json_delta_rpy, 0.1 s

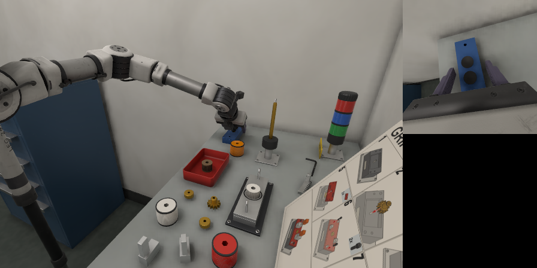R 861 322 36, 38 55 -74, 82 -58 -1, 68. Base. Camera 594 -459 409, 14 89 -44, 99 -17 -2

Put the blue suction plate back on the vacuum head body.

{"arm": {"position": {"x": 0.2, "y": 0.1, "z": -2.6}}}
